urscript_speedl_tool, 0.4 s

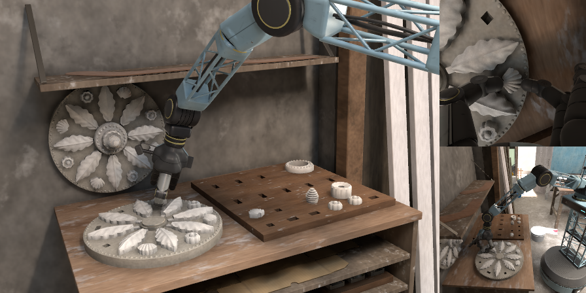R -200 504 1281, -31 95 5, -1 -6 100, 28, tips 0 -28 158, 30 111 168, 0 24 161, -30 109 169. Base. Camera 541, -1 27 96, 100 5 0

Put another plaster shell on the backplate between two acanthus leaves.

speedl(in_tool([-0.002, -0.005, -0.036, -0.01, -0.03, -0.02]), a=5)
rq_move(194)
set_thumb([0.000, -0.008, 0.000])
set_index([0.000, 0.021, -0.016])
set_middle([0.000, 0.010, 0.000])
set_ring([0.000, 0.022, -0.015])
set_base([0.000, 0.000, 0.000])
